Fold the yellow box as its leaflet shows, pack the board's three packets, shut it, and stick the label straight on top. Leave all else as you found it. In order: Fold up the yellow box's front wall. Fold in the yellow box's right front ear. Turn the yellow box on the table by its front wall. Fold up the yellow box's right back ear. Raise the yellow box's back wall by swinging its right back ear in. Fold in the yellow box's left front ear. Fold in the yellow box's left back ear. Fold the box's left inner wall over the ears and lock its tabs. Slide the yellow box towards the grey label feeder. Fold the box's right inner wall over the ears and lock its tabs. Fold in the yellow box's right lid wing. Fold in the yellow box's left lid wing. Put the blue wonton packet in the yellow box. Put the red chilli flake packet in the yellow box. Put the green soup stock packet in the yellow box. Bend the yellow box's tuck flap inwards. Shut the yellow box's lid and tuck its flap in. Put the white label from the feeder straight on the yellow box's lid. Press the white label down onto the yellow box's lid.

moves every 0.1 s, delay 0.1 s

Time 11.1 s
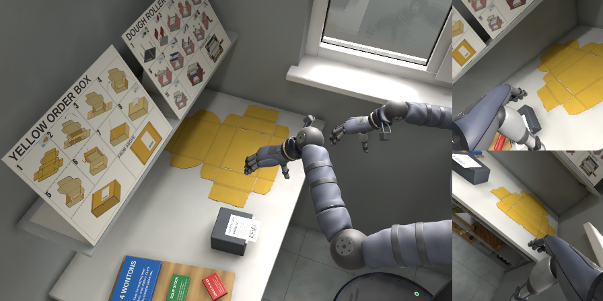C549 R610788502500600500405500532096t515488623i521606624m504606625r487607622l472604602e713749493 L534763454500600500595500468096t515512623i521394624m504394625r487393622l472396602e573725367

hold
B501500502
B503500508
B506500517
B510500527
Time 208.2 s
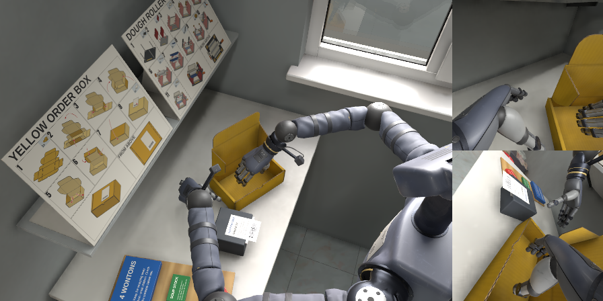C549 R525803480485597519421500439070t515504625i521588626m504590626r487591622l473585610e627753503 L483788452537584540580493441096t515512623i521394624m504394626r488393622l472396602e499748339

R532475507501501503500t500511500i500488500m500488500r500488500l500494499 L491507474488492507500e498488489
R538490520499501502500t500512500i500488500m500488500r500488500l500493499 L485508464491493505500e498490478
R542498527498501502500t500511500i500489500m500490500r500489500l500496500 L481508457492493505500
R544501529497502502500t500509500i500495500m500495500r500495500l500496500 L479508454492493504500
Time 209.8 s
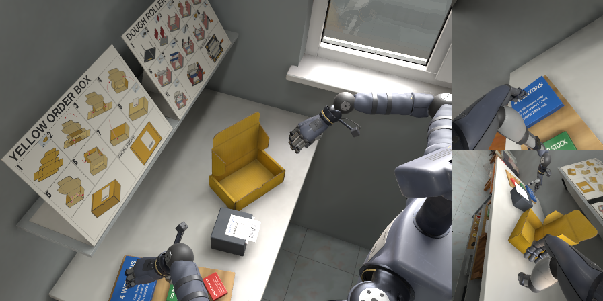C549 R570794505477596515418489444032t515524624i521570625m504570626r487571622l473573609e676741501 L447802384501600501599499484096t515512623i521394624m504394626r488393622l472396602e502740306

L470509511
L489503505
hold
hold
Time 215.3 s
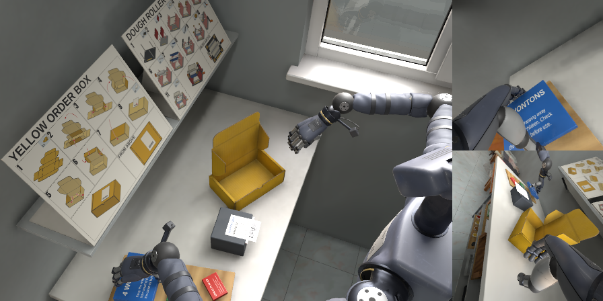C549 R569795506477596515418489444032t515523624i521570625m504570626r487571622l473573609e676742501 L439803385500600500599500484096t515516621i521390622m504391624r488391620l473398604e501742311

L539484504500505500500
L534487521500509500500
L529489534500512500500
L527489541501513501500
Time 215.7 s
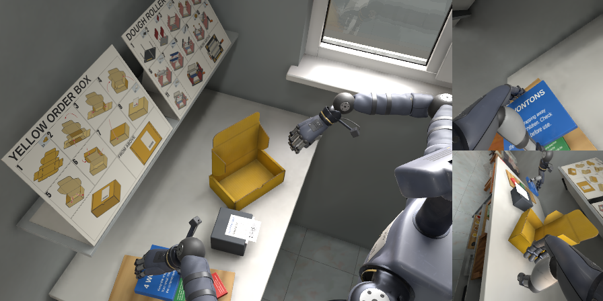C549 R569795505477596515418489444032t515523624i521570625m504570626r487571622l473573609e676742501 L456796390499600501597501474096t515516621i521390622m504391624r488391620l472398604e503739305

L527489542501513501500e493496522
L528488542501514501500t498495501i500509503r500503501e493494525
L527488542501514501500
L527490542501513501500
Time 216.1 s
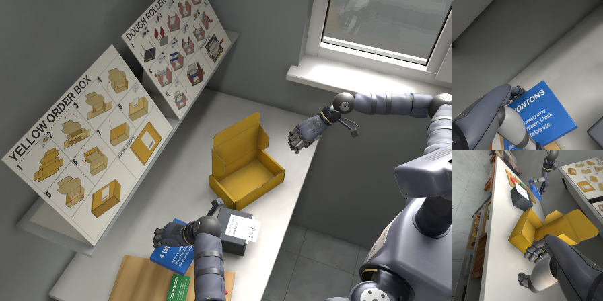C549 R569795505477596515418489444032t515523624i521570625m504570626r487571622l473573609e676742501 L468791409497600502589503455096t515516621i521390622m504391624r488391620l472398604e500737314

L527490542501513501500
L529490540501513501500e497497528
L531492537501513502500e498497529
L535495534502510502500e499499527
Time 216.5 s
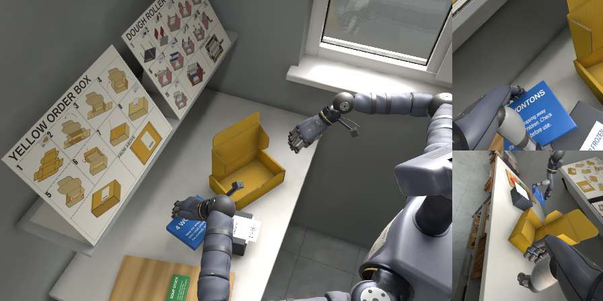C549 R569794505477596515418489444032t515523624i521570625m504570626r487571622l473573609e676741501 L480787428496600504578506438096t515516621i521391622m504392624r488392620l472398604e498737327

L538498532503507502500e500501527
L540498531504506503500
L542501528503505503500
L543501527503505503500
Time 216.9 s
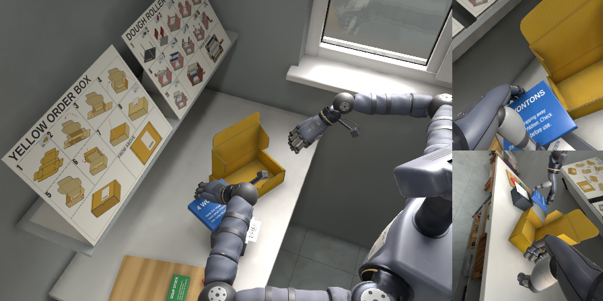C549 R569795505477596515418489444032t515523624i521570625m504570626r487571622l473573609e676742501 L495786440493599508571511430096t515516621i521391622m504392624r488392620l472398604e497737340

L543502527503505503500e506504533
L542502528503505503500e508502535
L539502528503505503500e510503535
L531502529504505503500t499495501i499509503m501505501r500504501
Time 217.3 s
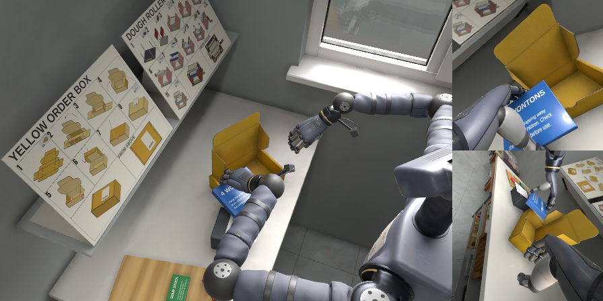C549 R569795505477596515418489444032t515523624i521570625m504570626r487571622l473573609e676742501 L516787455489598514564518425096t515516620i521391622m504392624r488392621l472398604e500739355

L520502531506504504500
L509503533508501505500
L501503534509500506500
L496503534509500507500r500507502e512506522
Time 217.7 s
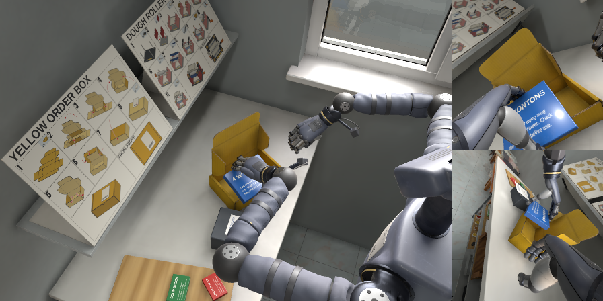C549 R569795505477596515418489444032t515523624i521570625m504570626r487571622l473573609e676742501 L523788470482596524559529425096t515517620i521391623m504392624r488393621l472398604e505743368

L494505532508500507500
L496512522506500505500
L498521510503500502500
L499526502
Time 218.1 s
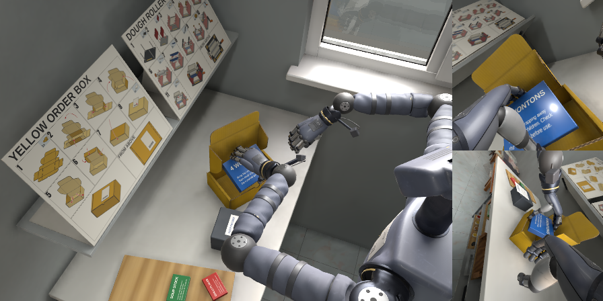C549 R569795506477596515418489444032t515523624i521570625m504570626r487571622l473573609e676742501 L521793482475591533556541428096t516518620i520392623m504393625r487394621l472398604e510747376

L499532499500500500500t500489503i500505502m500501500r500502501
L498541500497500499500e505517501
L495547501495500498500e506517503
L492553503496499499500r500502501e507521503
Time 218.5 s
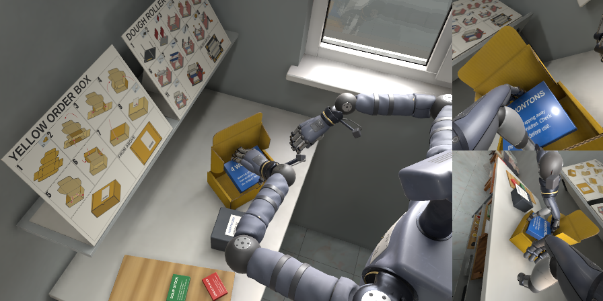C549 R570793504477596516418489444032t515523624i521570625m504570626r487571622l473573609e676742501 L522794482480594529557535426096t511517620i521391623m504392624r487392621l472398604e511748377

L490557502497498499500
R495504505 L495505505499500499500t504485504i500507502m500503501r500502500l500501501
Lt502482505i500507502m500504501
Lt499488504i500511504m500507502r500503501
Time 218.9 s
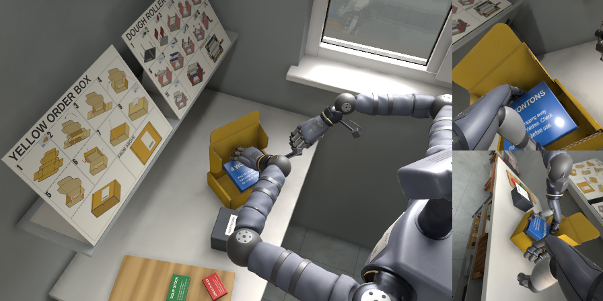C549 R570795505477596515418489444032t515523624i521570625m504570626r487571622l473573609e676742501 L522794484486597520558524422096t516516621i521390622m504392624r487392621l473399604e512746380

Lr500503501
L502494497505500504500t497489503i500512504m500507501
Lt499490503i500507502m500503500l499499500
L497498499503501503500t500496501i500501500m500501500r500499500l500499500
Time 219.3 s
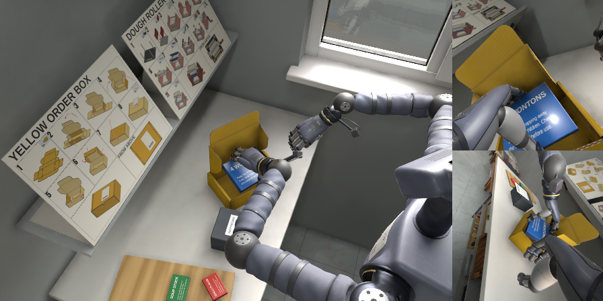C549 R570794505477596515418489444032t515523624i521570625m504570626r487571622l473573609e676742501 L521795484482595526557532424096t515519620i521392623m504394625r487394622l473401605e512748379

L495495497505502504500t501501499i500499499m500499499r500499500
L496492495507502505500t500503498i500498499m500498499r500498499l500499499
L498490494507502505500t500504497i500497498m500497498r500497498l500497498e495499492
L498491495506502504500t500504498i500496498m500496498r500495497l500495497
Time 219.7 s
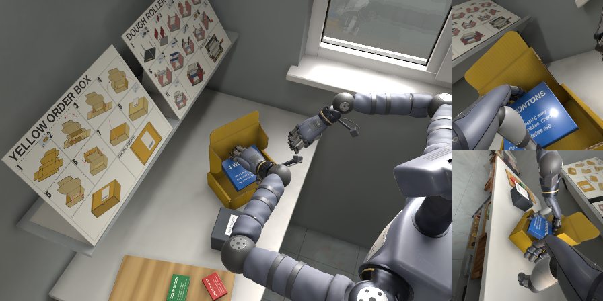C549 R569795505477596515418489444032t515523624i521570625m504570626r487571622l473573609e676742501 L519793483476591534552541425096t516521619i521390622m504391624r487391621l473402605e510749376

L497493497506502504500t500501499i500496497m500495497r500494496l499488493
L497497498t500499500
L499499499501501501500i500499499r500498499l499492495
Lt500498500l499496497
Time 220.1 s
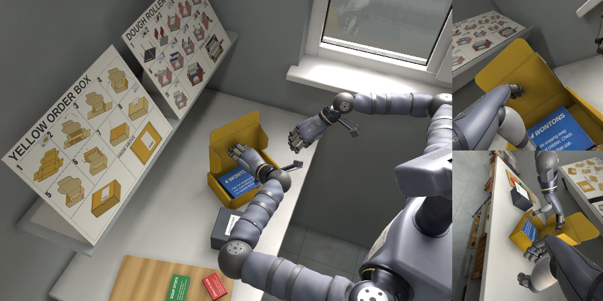C549 R569795505477596515418489444032t515523624i521570625m504570626r487571622l473573609e676742501 L518790482473588540549548427096t516522618i521386619m504386621r487385617l472391599e508749372

hold
L500500496499500499500t500499501
L500497480494500496500l500498498
L499494462488500492500e485480476
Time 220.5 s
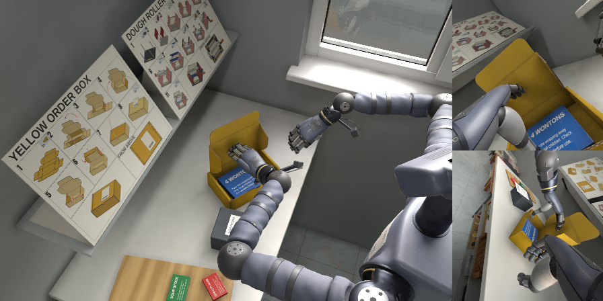C549 R569795505477596515418489444032t515523624i521570625m504570626r487571622l473573609e676742501 L518790481473588540548548427096t516520618i521386619m504386621r487385617l472390599e508748371

L496494455485500490500e484474472
L491495456485500490500t500495503i500504503m500504503r500505503l499507505
L481496462488500493500t500488505i500511506m500512504r500512504l499508505
L470498467492501495500i500512506
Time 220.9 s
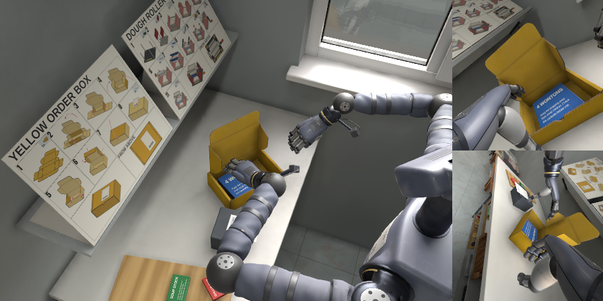C549 R569795505477596515418489444032t515523624i521570625m504570626r487571622l473573609e676742501 L516788461487597520554524419096t515518620i521387621m504388622r487388619l472395602e501740360

L461499471495501496500t500492502i500505501m500502500r500505502l500499500
L455500474496501497500t500503500i500502501m500503501r500502501l500498499e494492468
L453500476496501498500t499503500i500501501m500502501e496491472
L454499476496501498500t500501500e497492472
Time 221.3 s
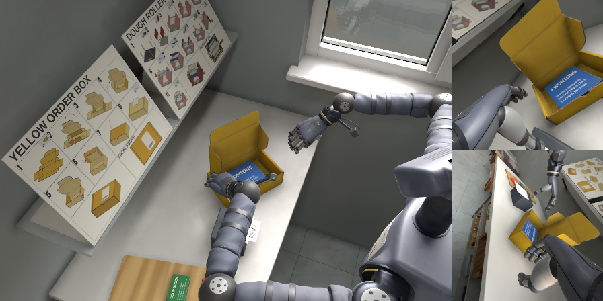C549 R569795505477596515418489444032t515523624i521570625m504570626r487571622l473573609e676741501 L501788449492599513554515417096t516509623i521396624m504395624r487396622l472398604e498736344

L459500474496501498500t500497501r500501500e498493474
L465501471497501498500t500493502i500504501m500502500
L476501467498501498500t500497501i501500500m500501500
L488503462498501499500i500499500m500499500
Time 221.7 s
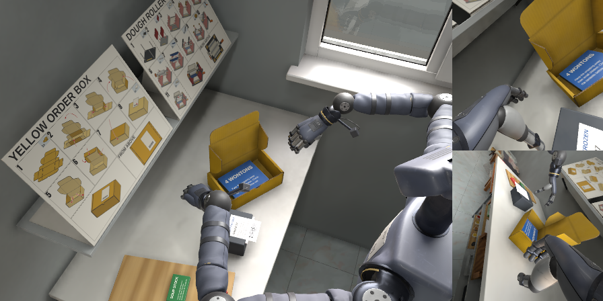C549 R569795505477596515418489444032t515523624i521570625m504570626r487571622l473573609e676742501 L482788435496600507552508415093t515507625i521400626m504399625r487398622l472398604e497733332

L501503457498501500500m500499500
L511504454
L515504452499500499500e510498454
L517504451
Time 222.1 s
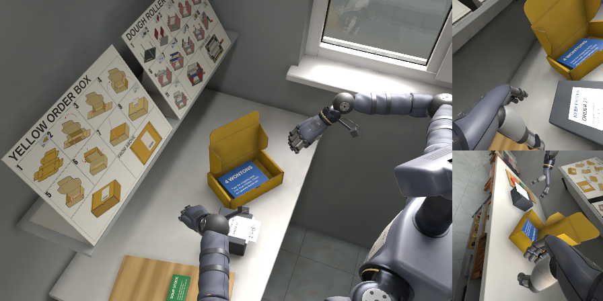C549 R569795505477596515418489444032t515523624i521570625m504570626r487571622l473573609e676742501 L483790416496600505551506415095t515508624i521398625m504398625r487398622l472398604e499734315

R500500500 L518505451499501499500
L517506451
L516507454498501499500
L514511460
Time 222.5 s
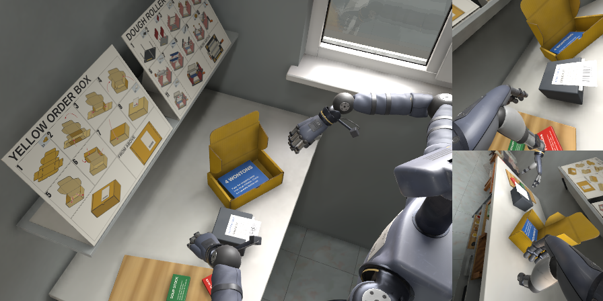C549 R569795505477596515418489444032t515523624i521570625m504570626r487571622l473573609e676742501 L490792397497600505551506414095t515508624i521398625m504398625r487398622l472398604e508734293

L510525472
L506535485
L502525494
L500509499
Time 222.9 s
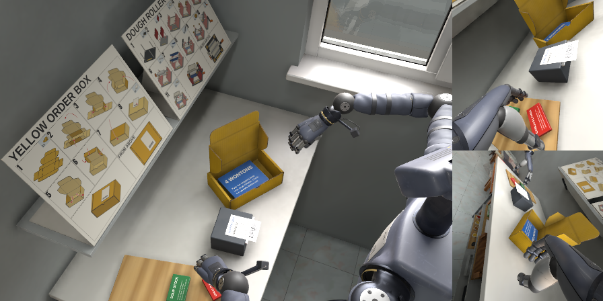C549 R569795505477596515418489444032t515523624i521570625m504570626r487571622l473573609e676742501 L495803383498600503550504414095t515508624i521398625m504398625r487398622l472398604e515736282

L500501500
hold
hold
hold
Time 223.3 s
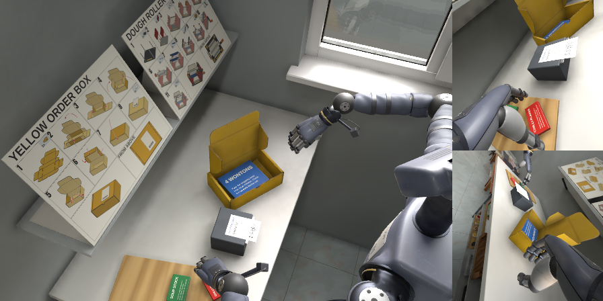C549 R569795505477596515418489444032t515523624i521570625m504570626r487571622l473573609e676742501 L495804383498600503550504414095t515508624i521398625m504398625r487398622l472398604e515737282

L498509501500501500500
L497518502500502500500
L498521501
L499518500
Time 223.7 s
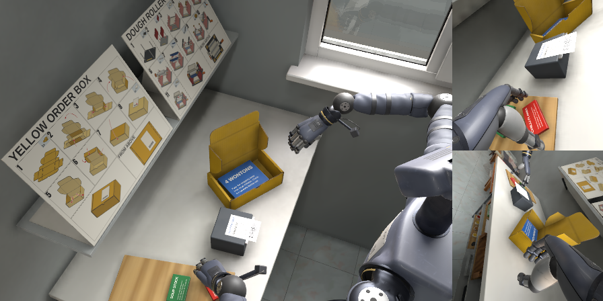C549 R569795505477596515418489444032t515523624i521570625m504570626r487571622l473573609e676742501 L494808384498600503549504413095t515508624i521398625m504398625r487398622l472398604e514738284

L500511499
Le499498501
hold
Lt500496500i500502500m500504500r500504500l500503501
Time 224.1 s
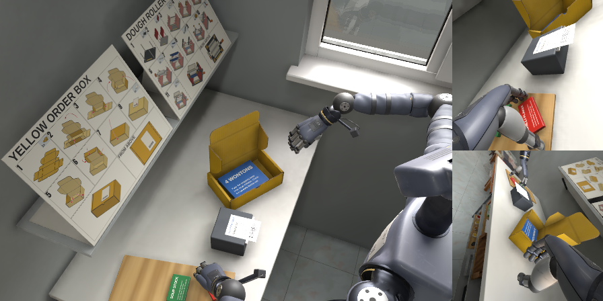C549 R569795505477596515418489444032t515523624i521570625m504570626r487571622l473573609e676742501 L494813383498600503549504413095t515508624i521398625m504398625r487398622l472398604e514739285

Lt500495500i500503500m500505500l500503502
Li500504500m500505500r500504500l500502501
Lt500496500i500504500m500505500r500504500l500497499
Lt500495500i500504500m500505500r500504500
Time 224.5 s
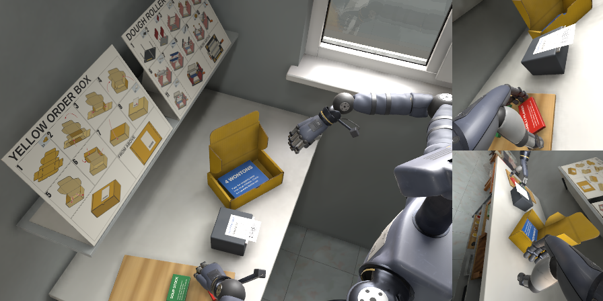C549 R569795505477596515418489444032t515523624i521570625m504570626r487571622l473573609e676742501 L494813383498600503549504413086t515503624i521401626m504403625r487402622l472401605e514739285

Li500504500m500505500r500505500l500502501
Lt500496500i500504500m500505500r500505500l500504502
Lt500496500i500504500m500505500r500505500l500504502
Lt500496500i500504500m500505500r500505500l500505502
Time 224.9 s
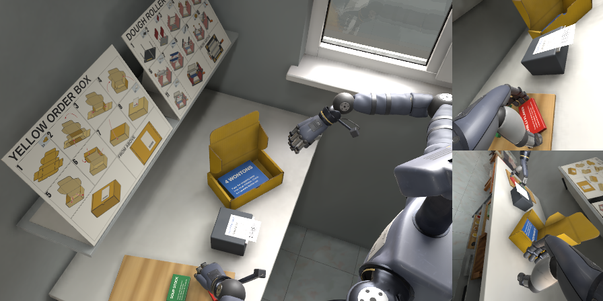C549 R569795505477596515418489444032t515523624i521570625m504570626r487571622l473573609e676742501 L494813383498600503549504413075t515498625i521408626m504409625r487408622l473403606e514739285

Lt499501500i500504500m500499500r500505500l500505502
Li500504500m500499500r500505500
Lt500496500i500499500m500501500r500503500l500506502
Lt501489500i500501500m500503500r500501500
Lt501484500i500503500m500504499
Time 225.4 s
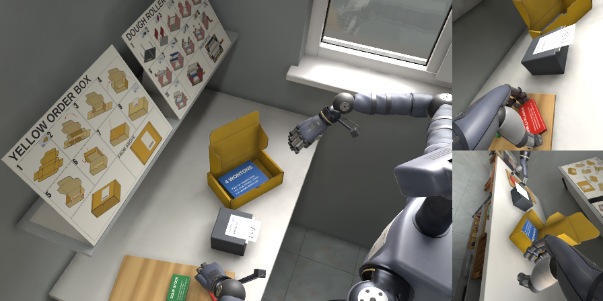C549 R569795505477596515418489444032t515523624i521570625m504570626r487571622l473573609e676742501 L494813383498600503549504413074t515499624i521411626m504409625r487414622l473408608e514739285

Lt500487500i500505500l500501500
Li500507500m500505499r500502500l500501500
L500499500m500506500
L500493500
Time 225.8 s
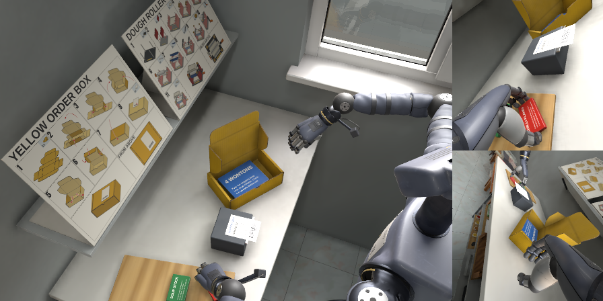C549 R569795505477596515418489444032t515523624i521570625m504570626r487571622l473573609e676742501 L494813383498600503549504413070t516495624i521410625m504410625r487413622l473413610e514739285

L500487500t499488500m500505500
L500484500
L500483501
L500489500
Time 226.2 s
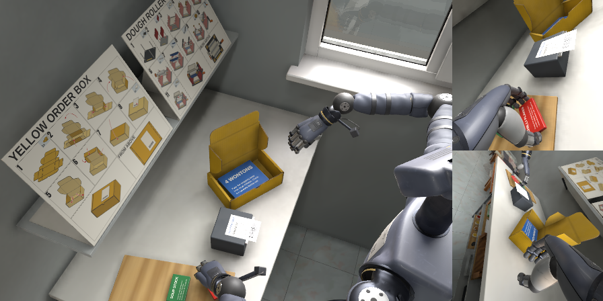C549 R569795505477596515418489444032t515523624i521570625m504570626r487571622l473573609e676742501 L494808383498600503549504413070t515495624i521410625m504411625r487414622l473413610e514738284

L500496500
hold
hold
L500479501
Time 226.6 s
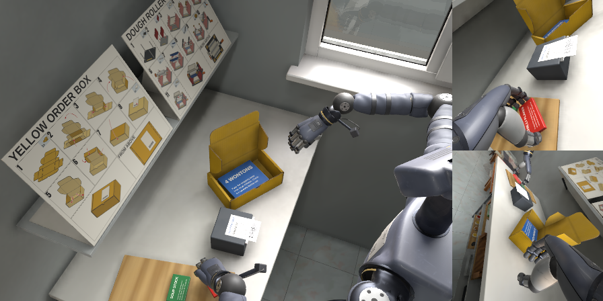C549 R569795505477596515418489444032t515523624i521570625m504570626r487571622l473573609e676742501 L494805384498600503549504413070t515495624i521410625m504411625r487414622l473413610e515737283

L499460504
L499462514
L497474526501499500500
L494486539e477495533
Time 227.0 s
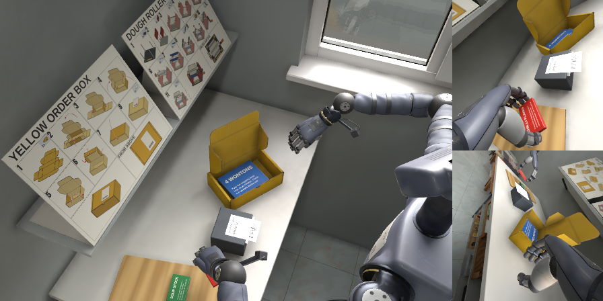C549 R570795505477596515418489444032t515523624i521570625m504570626r487571622l473573609e676742501 L494791388498600504549504413070t515495624i521410625m504411625r487414622l473413610e514734284

L493495547501499501500e475496544
L493498550502498502500e477498547
L494498550502498501500
L496497549502498501500
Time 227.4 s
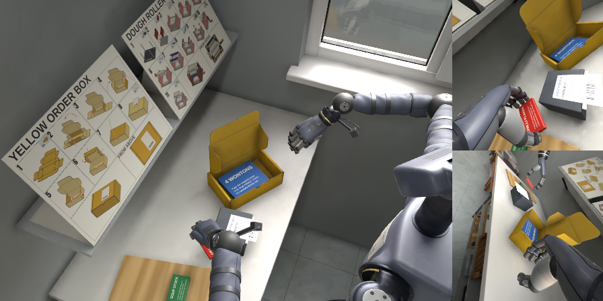C549 R569795505477596515418489444032t515523624i521570625m504570626r487571622l473573609e676742501 L490789409497600505551506414070t515495624i521410625m504411625r487414622l473413610e504733302

L498498549502498502500
L503499546502499502500
L510500543502499501500e495501543
L519500540e497499542
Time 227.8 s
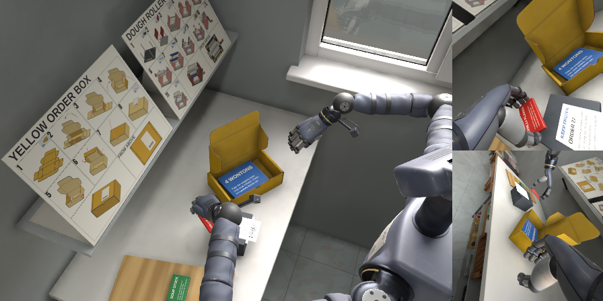C549 R569795505477596515418489444032t515523624i521570625m504570626r487571622l473573609e676742501 L490788430495600508553509416070t515495624i521410625m504411625r487414622l473413610e498734323

L527500537
L534501535500499500500
L537501533
L538501532e507502541
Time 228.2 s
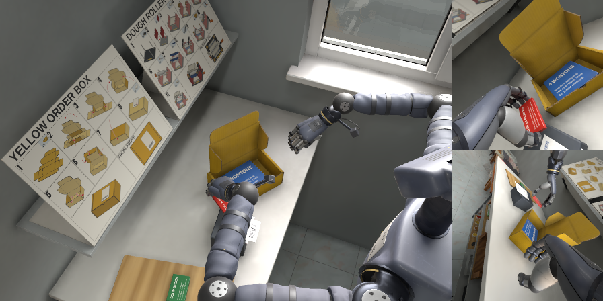C549 R569795505477596515418489444032t515523624i521570625m504570626r487571622l473573609e676742501 L501788445495600508554510416070t515495624i521410625m504411625r487414622l473413610e497735342

L539501532e510499543
L539502533t501488500
L538503533500499500500
L532503534
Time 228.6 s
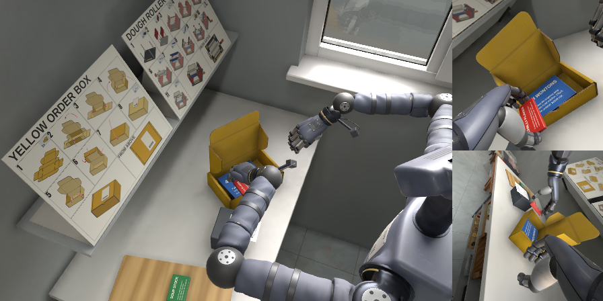C549 R569795505477596515418489444032t515523624i521570625m504570626r487571622l473573609e676741501 L518789460495600508554510416070t515495624i521410625m504411625r487414622l473413610e502735361

L524504535e519504537
L512507536502500501500e519503533
L503510537503500502500
L497515533503500502500
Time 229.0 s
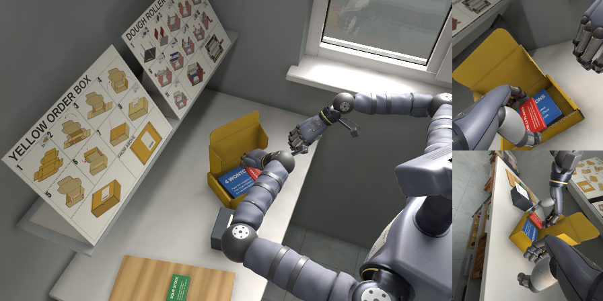C549 R569795505477596515418489444032t515523624i521570625m504570626r487571622l473573609e676741501 L529792478494599509555511417070t516495624i521410625m504411625r487414622l473413610e510737378

L495520527
L495527517502500501500
L497531507
L498526502
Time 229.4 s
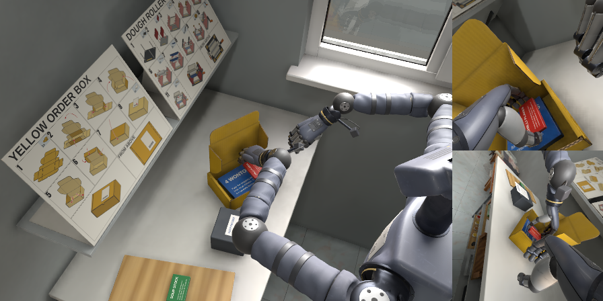C549 R569795506477596515418489444032t515523624i521570625m504570626r487571622l473573609e676741501 L527802488492599511555514417070t516495624i521410625m504411625r487414622l473413610e517744386

L498517501500500500500t500491500i500505500m500504500e503508501
L499508500t500497500i500502500m500501500e501501501
L500503500t500501500i500499500m500499500r500499500l500499500
Lt500502500i500498500m500498500r500497500
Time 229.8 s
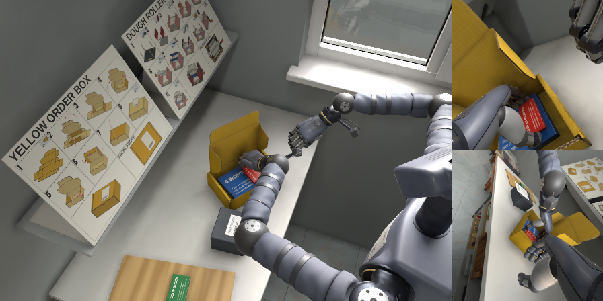C549 R569795505477596515418489444032t515523624i521570625m504570626r487571622l473573609e676742501 L527808489492599511555514417070t516496624i521410625m504410625r487414622l473413610e518748387

Lt500504500i500495500m500496500r500496500l500499500
Lt500506500i500495500m500495500r500495500l500496499
Lt500509500i500495500m500495500r500491500l500491497
Lt500509500m500496500l500491497
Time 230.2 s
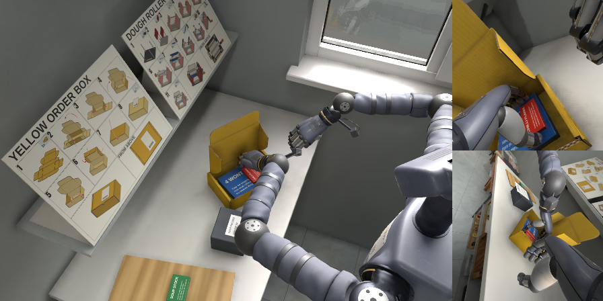C549 R569795505477596515418489444032t515523624i521570625m504570626r487571622l473573609e676742501 L526808489492599511555514417076t516497625i521406625m504406625r487409622l472410609e518748387

Lt499509499
Lt499508499
hold
hold
hold
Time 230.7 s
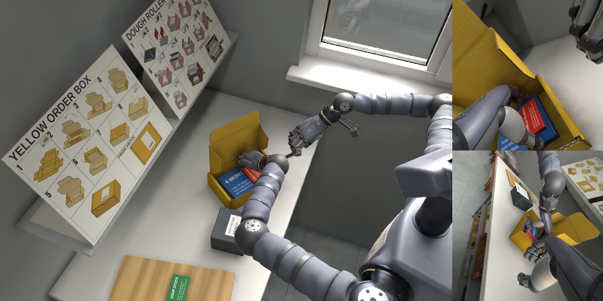C549 R569795505477596515418489444032t515523624i521570625m504570626r487571622l473573609e676742501 L526808489492599511555514417086t515504625i521403625m504403625r487403622l472402606e519748387

L501483497t500503499
L501465494
L499461486501500501500t500498500e486478487
L496469476501500501500t500497500e482481480
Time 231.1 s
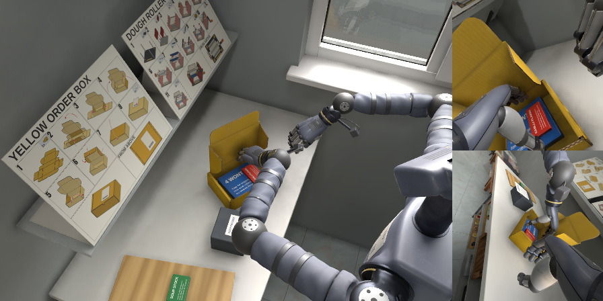C549 R569795506477596515418489444032t515523624i521570625m504570626r487571622l473573609e676742501 L527801488492599511555514417089t515507624i521403625m504403625r487403622l472402606e517744386

L491479465502500501500t500497500e476487467
L487487455503500501500t500498500e474493459
L484490452503500502500e475494454
L481491454502499501500t500495500i500504500m500504500r500504500e479495454
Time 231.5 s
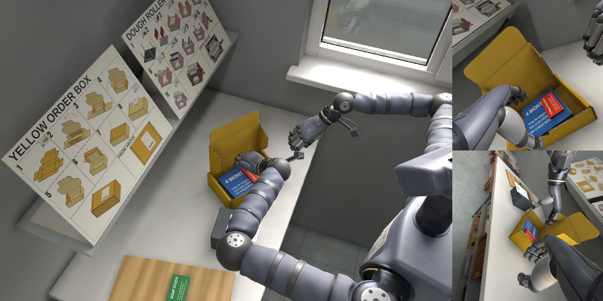C549 R569795506477596515418489444032t515523624i521570625m504570626r487571622l473573609e676741501 L523791473490598515554518418086t515504624i521403625m504403625r487403622l472402606e507738373

L473494460500494499500t500494500i500505500m500505500r500505500l500505502e485495461
L464497468498489498500t500494500i500505500m500505500r500505500e490496469
L458499473497486497500t500496500i500502500m500501500r500503500e493496475
L455500475497485497500t500490501i500505501m500503500e495497479
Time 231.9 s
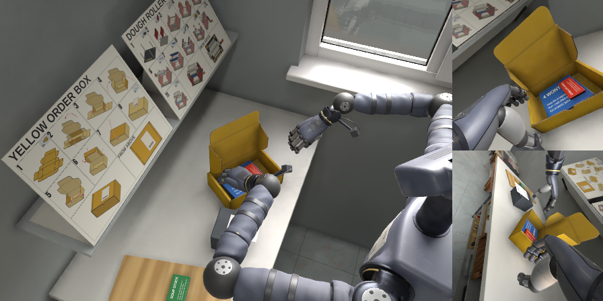C549 R569795505477596515418489444032t515523624i521570625m504570626r487571622l473573609e676741501 L509788454489598514564518425074t515497624i521408625m504408625r487408622l472407608e500736355

L453500476497485497500t500499500i500501500m500501500l500502501e496497481
L454500476497485496500t500502500m500501500e497497483
L456501474497485497500l500500501e497496482
L460501471497485497500
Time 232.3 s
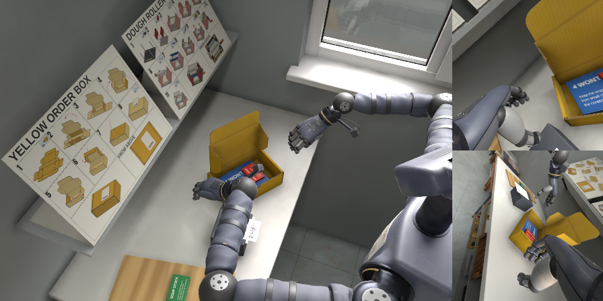C549 R569795505477596515418489444032t515523624i521570625m504570626r487571622l473573609e676741501 L489788443492599508580511441071t515495624i521410625m504409625r487409622l472408608e498735345

L466501467498486497500
L472502462498488499500
L480504456499490499500
L486504453499491499500e501498464
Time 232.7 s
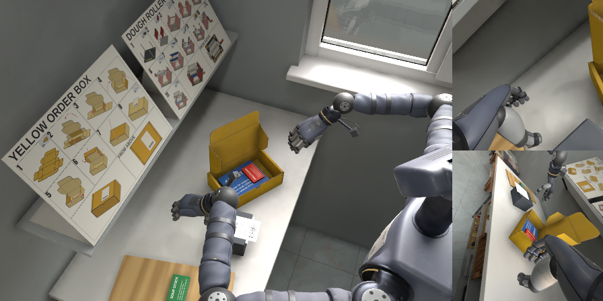C549 R569795505477596515418489444032t515523624i521570625m504570626r487571622l473573609e676742501 L475789427494600503591507458072t515496624i521410625m504409625r487409622l473409609e497735335

L490505451499491499500e503496462
L491506450499491499500
L491506449499491499500
L491505449499491499500
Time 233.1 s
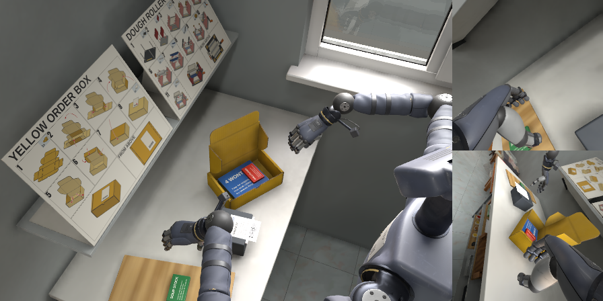C549 R569795505477596515418489444032t515523624i521570625m504570626r487571622l473573609e676742501 L471791405496600502596505471072t515496624i521410625m504409625r487409622l473409609e499734318

L492506452499491500500
L493511457499492500500
L495524469500494499500e509505479
L496533482e505507490
